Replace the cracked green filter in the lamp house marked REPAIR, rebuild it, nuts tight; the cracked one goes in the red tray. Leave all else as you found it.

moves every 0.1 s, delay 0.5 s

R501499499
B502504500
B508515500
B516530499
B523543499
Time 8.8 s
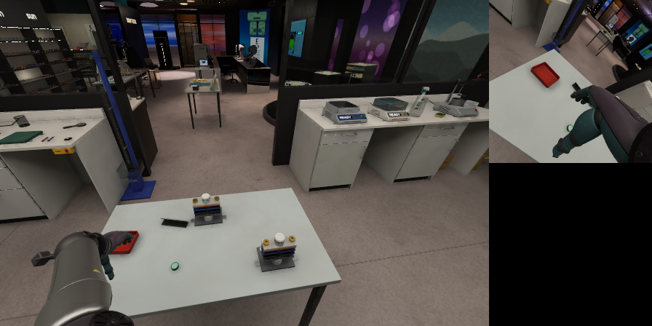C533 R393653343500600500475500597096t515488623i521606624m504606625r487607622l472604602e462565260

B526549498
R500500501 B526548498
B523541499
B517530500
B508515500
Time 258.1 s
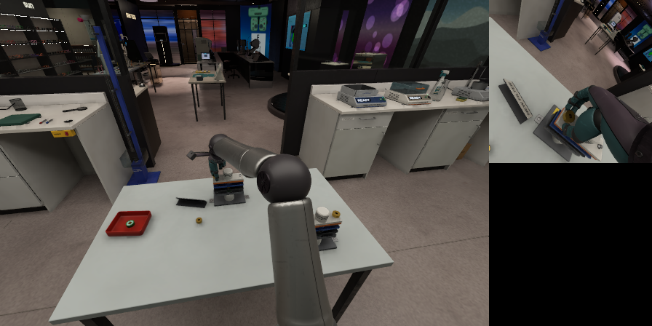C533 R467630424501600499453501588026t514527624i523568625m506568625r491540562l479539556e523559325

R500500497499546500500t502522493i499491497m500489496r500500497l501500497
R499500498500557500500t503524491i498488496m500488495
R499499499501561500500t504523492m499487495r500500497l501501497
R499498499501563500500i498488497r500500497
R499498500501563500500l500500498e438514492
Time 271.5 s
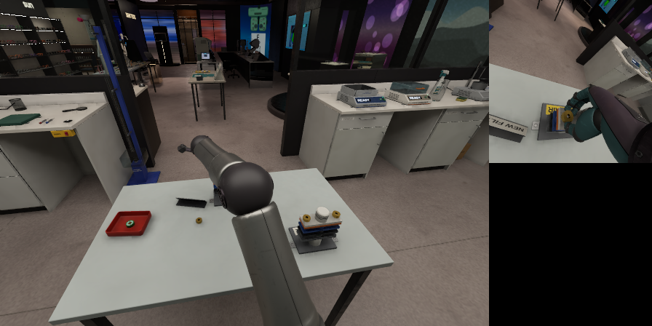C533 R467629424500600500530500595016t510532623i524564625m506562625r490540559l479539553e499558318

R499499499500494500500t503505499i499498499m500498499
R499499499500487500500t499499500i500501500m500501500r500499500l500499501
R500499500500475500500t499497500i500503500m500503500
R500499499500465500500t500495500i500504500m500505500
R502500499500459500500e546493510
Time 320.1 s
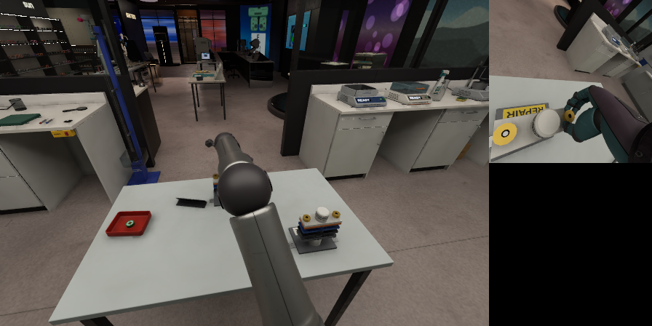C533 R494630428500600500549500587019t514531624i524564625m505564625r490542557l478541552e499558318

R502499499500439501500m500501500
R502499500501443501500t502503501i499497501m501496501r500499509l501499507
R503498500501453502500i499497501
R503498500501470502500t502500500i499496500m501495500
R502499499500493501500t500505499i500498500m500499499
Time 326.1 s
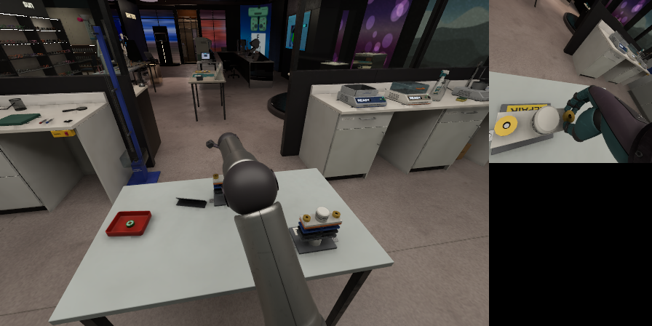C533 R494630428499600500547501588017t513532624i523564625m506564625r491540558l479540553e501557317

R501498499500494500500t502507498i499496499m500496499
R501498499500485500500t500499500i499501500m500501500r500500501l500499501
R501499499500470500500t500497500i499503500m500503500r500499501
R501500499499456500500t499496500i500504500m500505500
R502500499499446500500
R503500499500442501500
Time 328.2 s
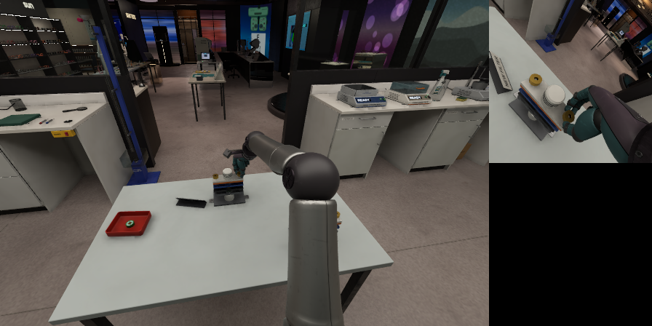C533 R494630428500600499465501594017t514531623i523564624m506564624r490540563l479539556e527555321

R501498499500497499500t500499500i500501500m500501500l500500501
R501499499500476500500t500497500i500503500m501503500
R502500499500460500500t500496500i500504500m500504500l500500501
R502500499499450500500
R503500499500446500500i500501500
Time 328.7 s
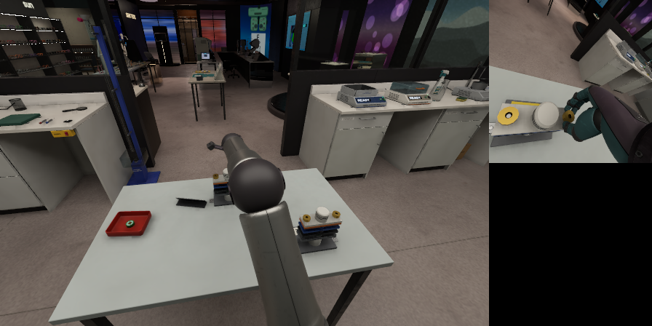C533 R494630428499600500540500592018t514531624i523564625m506564625r490540559l479540553e501556317

R502499500500445501500t500498500m500499500r500500501
R502499500500446501500t502503500i500497500m500497500r500500506l500499505
R502499500500453501500i500496500m500495500
R503498500501464501500i500496500m500495500
R502499499501484502500t501500500i500501500m500499500
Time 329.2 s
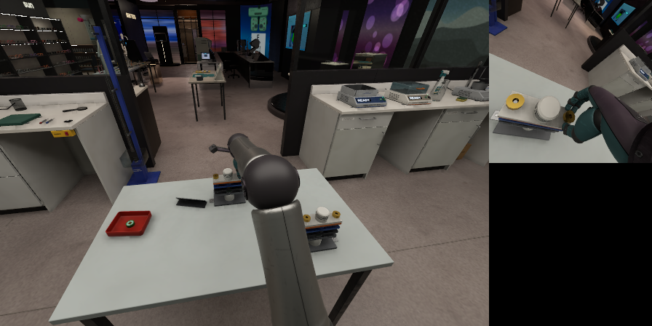C533 R494630428500600499504501600026t513528624i524568625m506569625r491540560l479540554e513553317

R501499499500504501500t500508498i500497499m500497498r499500499
R499500498499525500500t501518495i499492498m500493497r500500497l501500498
R499500498499540500500t502524492i498488497m500490496
R499500498500550500500r500500497l501501497
R499499499501554500500t504523492i498488497m499489496r500500497l501500497
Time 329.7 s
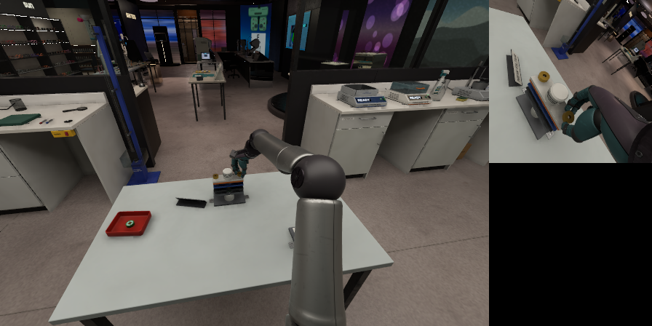C533 R494629428501600500434500575021t515528624i524565625m506565625r491540566l479539559e537560326

R499499499501555500500i498488496
R499499499501554500500r500500497l500500498e438507491
R499498499501547499500m500489496r500500497l500500498
R500498499501536499500t504520493i499490496m500490496
R500498499501517499500t502508498i500496499m500496499r500500501l501500500
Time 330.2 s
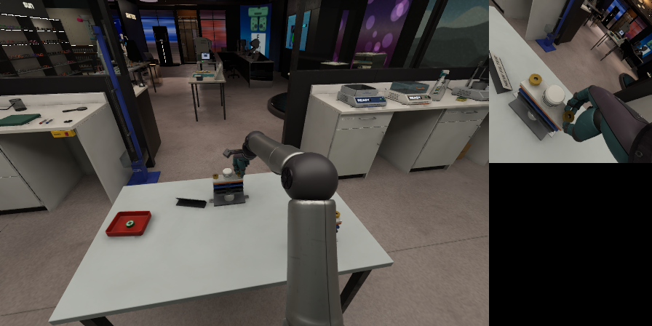C533 R494630428500600499466501594018t514531624i523564625m507564624r490540563l479539557e526554321

R500499499500497499500t500499500i500501500m500501500l500500501
R501499499500476500500t500497500i499503500m500503500
R501500499499460500500t500496500i499504500m500504500l500500501
R502500499499450500500
R502499499500446500500i500502500
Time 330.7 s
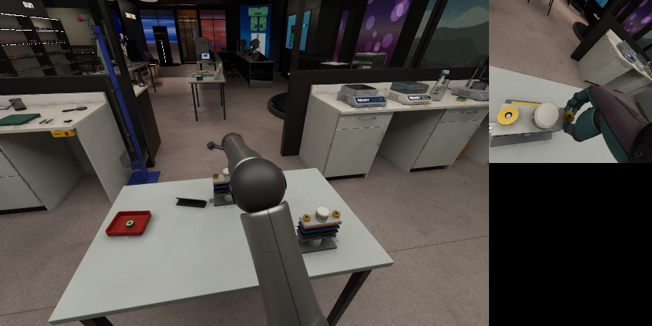C533 R494629428499600500540500592017t513531624i524563625m506564625r491540559l479539553e502556317

R502499500500445501500m500500499
R502499500501446501500t502503500i501498500m501497500r499500505l500500505
R503499500501453501500t502504500i501496500m501496500
R503498500501464502500
R502498499500484501500t500498500i500496500m500496500
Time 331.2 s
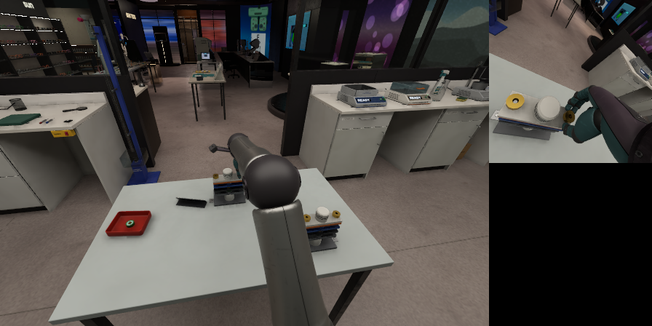C533 R494630428500600499504501600025t513527624i523568625m506568625r491540561l479539555e513553317

R501499499500504501500t500506499i499498500m499497499
R499500498499525500500t501516495i499494498m499494497r500500497l500500497
R499501498499541500500t503525491i498490496m499490495l501500497
R499500498500550500500t503523492i498489496m500490496
R499499499501554500500i498489496m500489496r500500497l501501497
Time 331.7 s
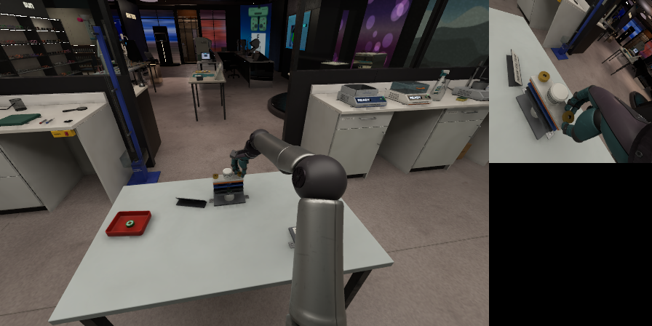C533 R494629428500600500434500575021t515529624i524565625m507565625r490540566l479539559e537560326

R499499499501555500500
R499498499501555500500t504522492r500500497
R499498499501547499500r500501497l500500498
R499498499501536499500
R500498499501522499500t505522492r500501497l500501498
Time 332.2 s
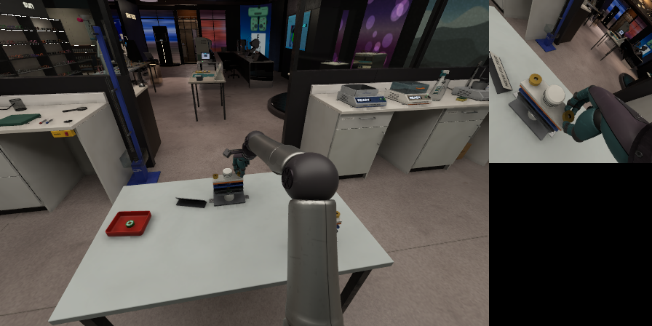C533 R494630428500600499466501594017t514532623i524564625m506564624r490540563l479539557e526554321

hold
R500498499500504500500
Rt506522492i498489497m500488495r500501499l500501498
hold
Rt505519494i499491497m500489496
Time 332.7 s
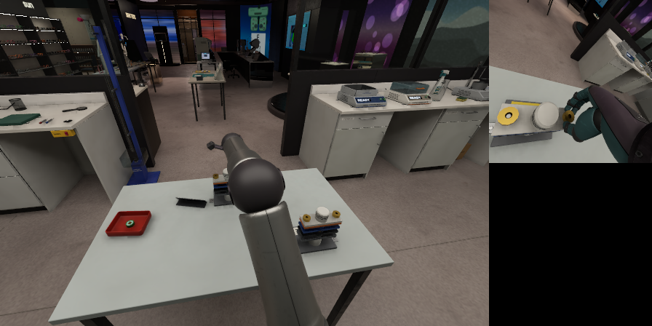C533 R494629428500600500540500592017t513532623i524564624m506564625r490540559l478540553e501557317

R500499499500495500500t502508498i499496499m499495499l500500501
R501499499500487500500t500499500i500501500m499501500r500499501
R501499499500474500500t500497500i500503500m500503500
R501499499500463500500t500496500i500504500m500504500
R502500499500455500500
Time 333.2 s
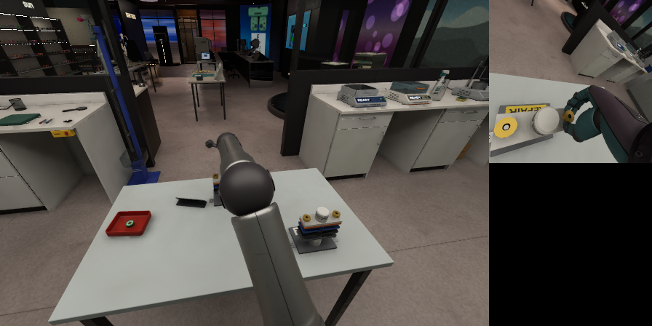C533 R494629428500600500546500589017t513532623i524564625m507564625r490542557l478542551e499557317

R502500499500452500500i500501500
R503499500500451501500t501498500r500500502l501498502
R503499500500451501500t502502501i500498500m501497500r500500508l501497508
R503498500500458501500t502503501i500496500m501495500
R502498500501468501500r500500506
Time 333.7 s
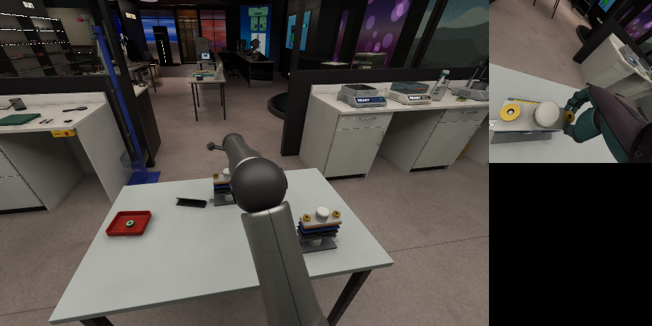C533 R494629428500600500522500598023t513529624i524566625m506568625r490541558l478542552e507554316

R501498499501485501500t501503500i500496500m500496500
R500499499500502501500t501507498i499498500m499497499l500501500
R500500498499520500500t501517494i499494498m499494497r500500497l501500498
R500501498499533500500t502525491i498490497m499489495l501500497
R499500499500540500500t503524491i498490496l501500497
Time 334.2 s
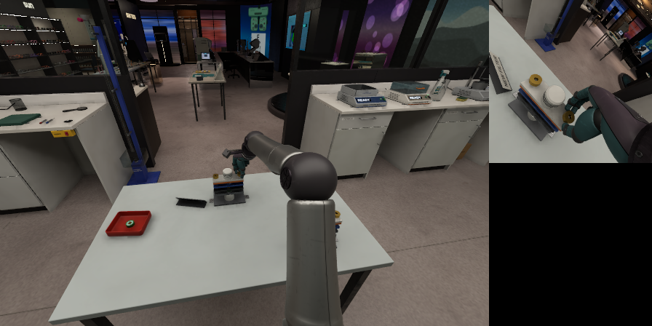C533 R494629428501600500449501586022t514528625i524565625m507565625r490540565l479539559e533557323

R500499499501543500500t505524492i498489497m500487495r500500497l501500497
R500499499501544500500r500500497
R500499499500544500500l500500498
R500498499500538499500t507523492r500500497l500500498e458507497
R500498499500529499500t507520493i498491497m499489496l500500498
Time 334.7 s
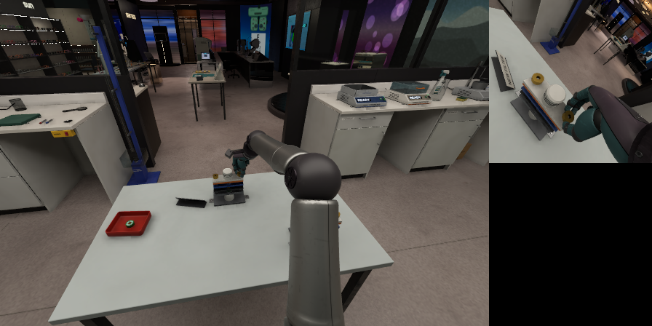C533 R494629428500600499464501593018t513531624i524564625m506564625r490540563l479539558e525554320

R501499499501518499500t508518494i498492497m499490496r500501497l500501498
Rt509516495i498493497l500501498
R500499500500503500500t509515496i499493498m500493497
Rr499501498l500501499
Rt509518494i499491497m500492496l500501499
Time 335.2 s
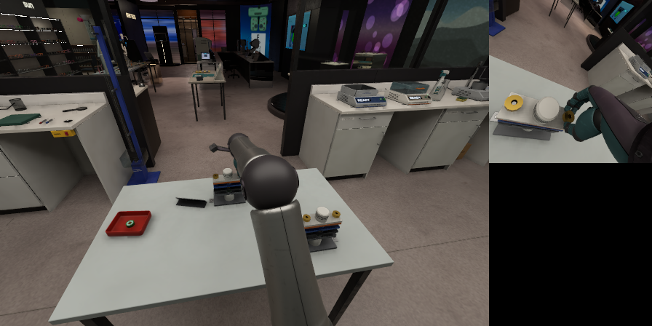C533 R494629428499600500519501598017t511532624i524563625m507565625r490540560l479539555e508554316

R500499499t505516495i498493498m500493497
R500499499500495500500t500507498i499497499m500497499r500500501
R500499499500489500500t498499500i500501500m500501500l500499501
R500499499500477500500t498497500i500503500m500503500
R501500499500467500500t498495500i500505500m500504500
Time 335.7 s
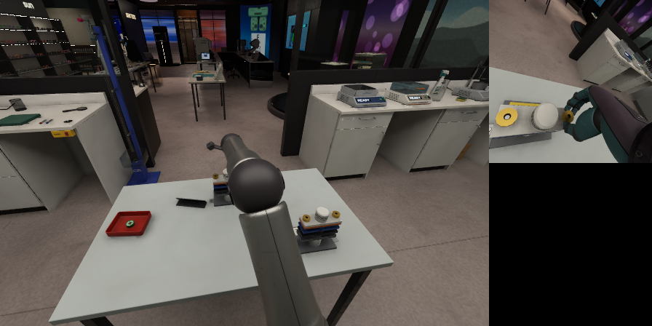C533 R494630428500600500534500594018t514531624i524564625m506564625r490541557l479540552e504555317

R502500499500460500500t499496500m500503500
R503499499500457500500i500501500m500502500
R502499499500456501500t500498500r500499501l501500501
R502499500500456501500t502504500i500498500m500497500r500499508l501499507
R502498500500463501500t502506500i500496500m500495500r500499508l501499507
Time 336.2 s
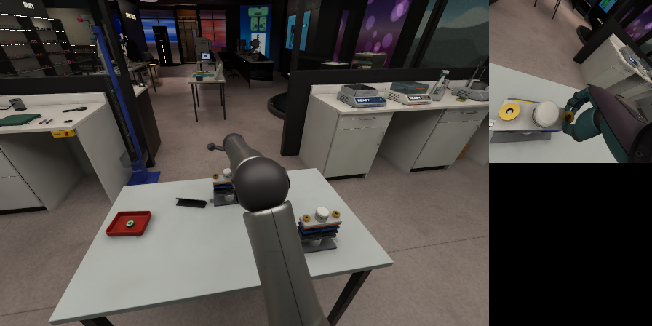C533 R494630428500600500518500598023t514529624i524566625m506567625r490541557l478540552e510554317

R503498500501472501500
R502498499501487501500t501500500i500496500m500496500
R501499499500503501500t500503499i499500500m500499499
R499500498499520500500t501512497i499496499m500495498r500500499l500500499
R499500498499533500500t501519494i499493498m500493497r500500497l500500497
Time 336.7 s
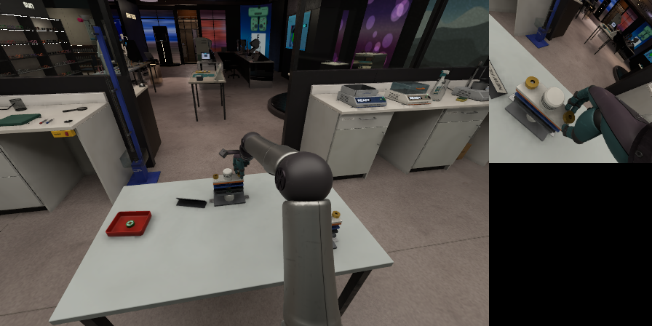C533 R494630428501600499456501590026t514527624i524567625m506568625r490540562l479539556e531556323

R499500498500540500500m500492497l501500497
R500500499501543500500t504519494i499492497m500490496r500500497
R499499499501544500500t507520493i498491497m500489496r500500497l501501498
R499498500500544500500t508522492i498489496m499488495l501500498
R500498500500538499500i498490497r500500497l500500498
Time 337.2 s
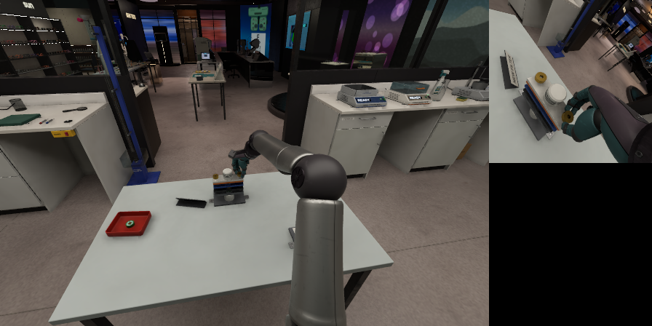C533 R494630428500600499453501588020t514530624i523565625m506565625r490540565l479539559e530555322

R500498500501530499500t508522492i498491497r500501497l500500498
R501498499501519499500l500500498
hold
Rt510522492m500486494r500501498l500501498
hold
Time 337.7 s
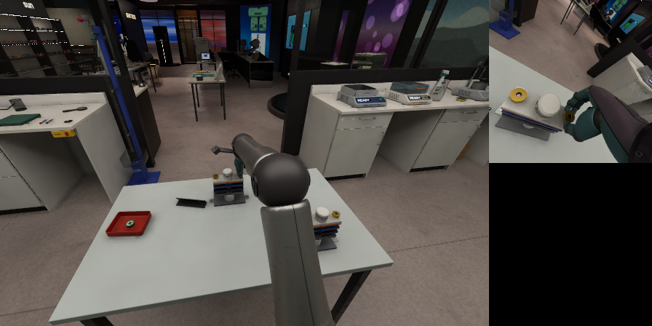C533 R494630428499600499513501599017t512532623i524563624m506565625r490540561l479539555e508554317

hold
Rt507514496i499495499m499492497
Rt501502500i500499500m499498500r500500501l500499501
Rt500498500i500502500m500502500
Rt500496500i500504500m500504500
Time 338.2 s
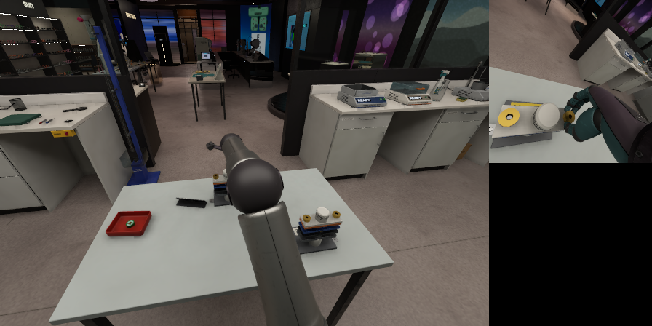C533 R494630428500600500534500594017t511532623i524563624m506565625r490542557l479540552e503556316

R501499499t501493500i500506500m500506500r500499501l500500501
Rt503493500i499507500m500505500r500498503l501500503
Ri499504501m500502500r500499506l501499503
Rt503498500l501499503
R501497499l500500504
R501490499r500500502
R501482499r500500502l500501503
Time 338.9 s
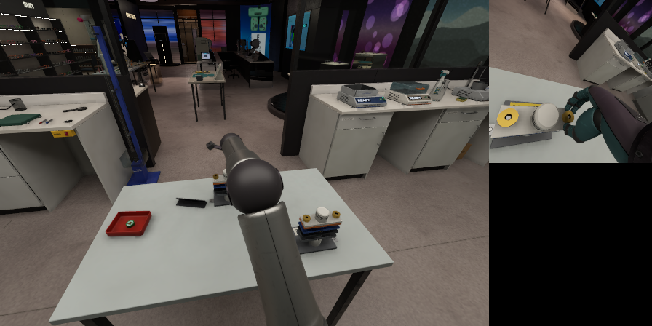C533 R494629428500600500535500594026t511528624i524567625m506569626r491541558l478539552e503556316

R501474499l500500502
R503466499t501490501i500510500m500509500
R506457498t501487501i500513500m500513500r499500501
R516456496
R533465491
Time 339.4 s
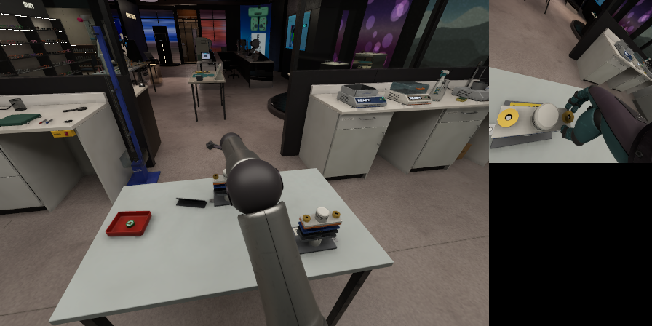C533 R494628428500600500535500594034t514523624i523571626m506572626r491540564l479539558e503555316

R549476487
R557484485
R554488486
R544491488
R530494491
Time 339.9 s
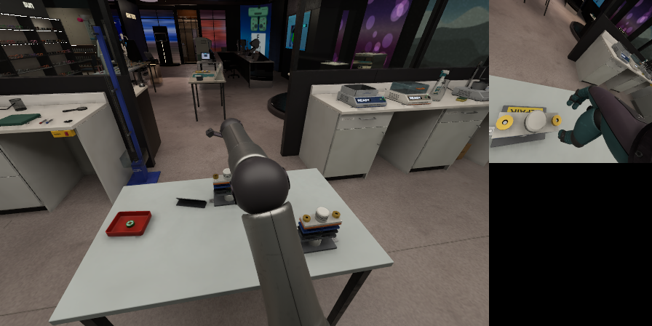C533 R497612428500600500535500594057t515511625i523583626m506584626r490540566l478539560e507551313

R516496495
hold
hold
R501499499
hold
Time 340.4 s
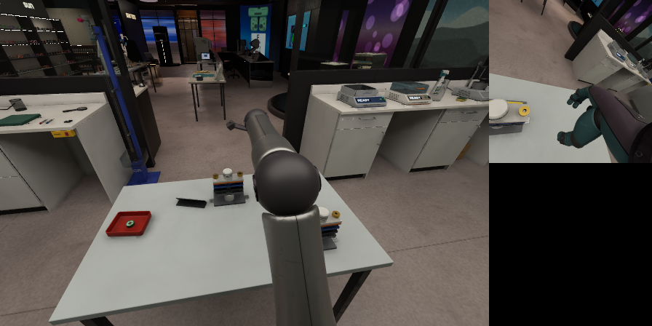C533 R516607423500600500535500594059t515510625i523584626m506584626r490540566l478539560e515546307

hold
hold
hold
hold
hold
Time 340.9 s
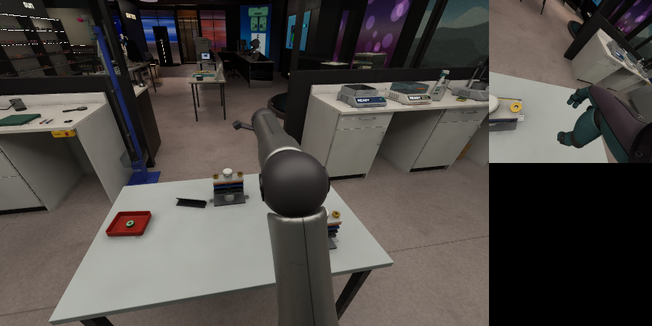C533 R520606422500600500535500594059t515510625i523584626m506584626r490540566l478539560e516545306

hold
hold
hold
hold
hold
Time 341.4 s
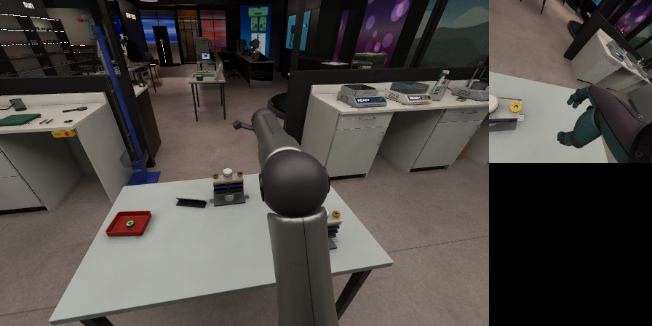C533 R520606422500600500535500594059t515510625i523584626m506584626r490540566l478539560e516545306

done
